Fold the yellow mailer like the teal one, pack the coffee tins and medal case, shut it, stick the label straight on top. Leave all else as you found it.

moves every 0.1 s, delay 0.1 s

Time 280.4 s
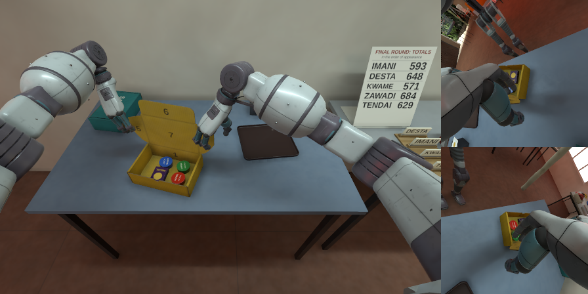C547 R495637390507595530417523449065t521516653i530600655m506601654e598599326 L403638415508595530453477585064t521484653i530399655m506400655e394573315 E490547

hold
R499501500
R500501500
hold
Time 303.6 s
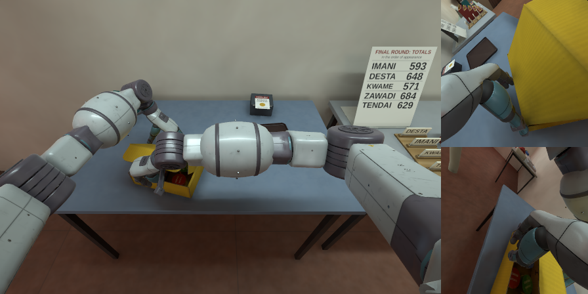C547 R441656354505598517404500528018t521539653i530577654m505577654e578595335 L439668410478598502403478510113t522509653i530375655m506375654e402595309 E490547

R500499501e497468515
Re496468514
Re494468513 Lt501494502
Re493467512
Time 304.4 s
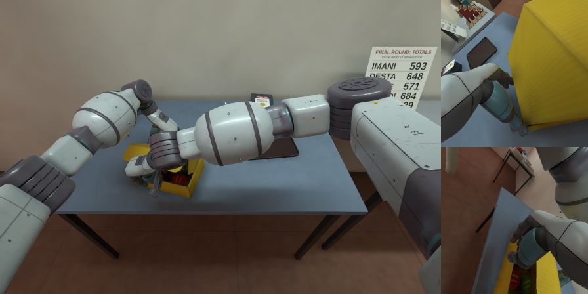C547 R440650349504599516405499532028t521534653i530582654m506582654e575571345 L439668410478598502403478510113t521508653i530375655m506375654e402595309 E490547

R497470494499517503500t500488500i500511500m500511500e496500501 Lt503495501
R498470502499518503500t500489500i500511500m500511500
R500473510499518502500t500489500i500511500m500512500
R501476517499518502500t500488500i500511500m500512500
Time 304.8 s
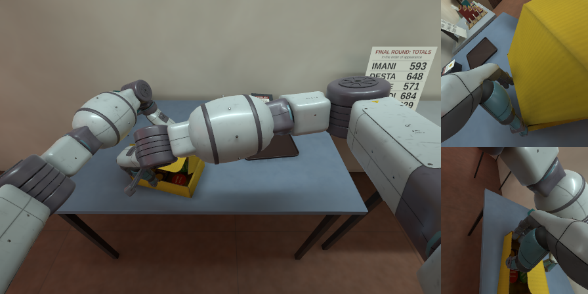C547 R439636347504599514417496555056t521520653i530596654m506596654e573570346 L439668410479598502403478510113t521509653i530375655m506375654e402596309 E490547

R501480522499518502500t500489500i500511500m500511500
R502484526500517502500e495496502 Lt503495501
R500500500500500500500 L500500500500500500500
hold
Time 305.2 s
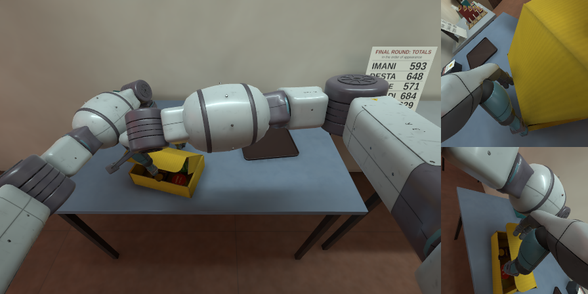C547 R440629356504599511432494573078t521509653i530607654m506608654e571569346 L439668410479598502403478510113t521509653i530375655m506375654e402596309 E490547

hold
Lt503497501
hold
Lt502499501
R508500504500504501500 L501503499500500499500
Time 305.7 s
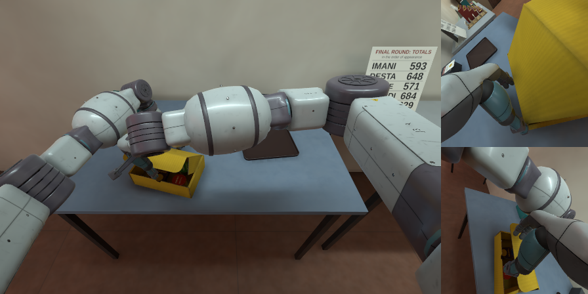C547 R439630352504599512427495569080t521508653i530608654m506609654e572569346 L439668410478598503403478510111t522507653i530375655m506375654e402595309 E490547

R520498509499511501500 L501504497499501498500t502499501
R523495516499516502500 L501505496t502499500
R517492524499517502500 L500504497500501499500t502498501
R511495530499517502500e502499500 L499504497500501499500t503497501
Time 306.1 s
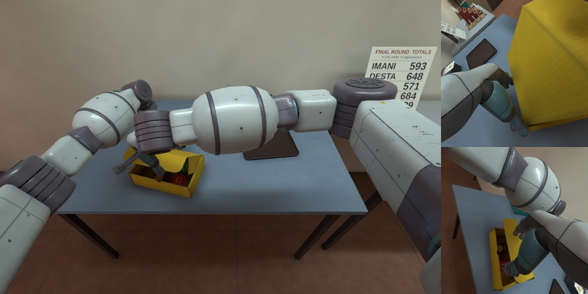C547 R446628357503599510438494578080t521508653i530608654m506609654e576571345 L440668409479598502403479512114t521510653i530375655m506375654e402596309 E490547

R508498533500517502500e499499500
R507509526501512501500e498505499 Li500499500
R504521514502505500500e499511498
R502528506504501499500e497514497 Lt504496501
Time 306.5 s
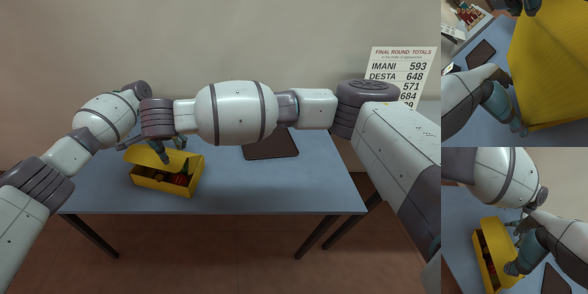C547 R450628369502600509458493591080t521508653i530608654m506609654e577572344 L440668409479598503403479513115t521510653i530374655m506375654e402596309 E490547

R500526504507500498500 Li500501500
R500522504507499498500 L498503499
R501521505
R503520508499500500500 Li501501500
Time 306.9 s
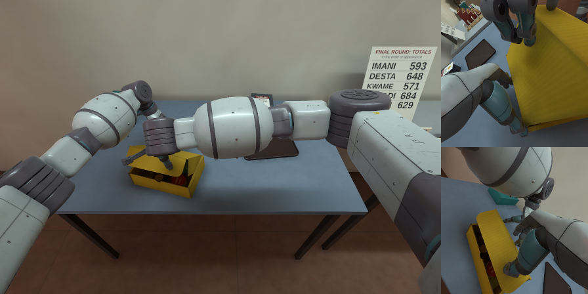C547 R451639372505599516459488590083t521506653i530608654m506609654e575577343 L440668409479598503403479513115t520510653i529375655m506375654e402596309 E490547

R504521511494500502500e505505497 Lt505496502
R503521509495500502500t499503500
R502521506500500501500t498505500
R501517502
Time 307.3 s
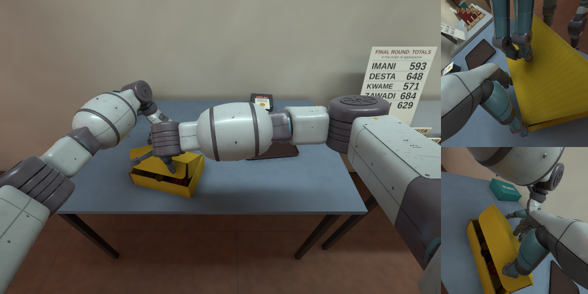C547 R451648375503599510459492591085t523504653i530608654m506609654e576580342 L439668409479598503403479513114t521510653i529376655m506375654e401596309 E490547

R501508502t497508501 Li501499500
Rt497508501 Lt505495502
Rt497509501 Li502499500
Rt497510500
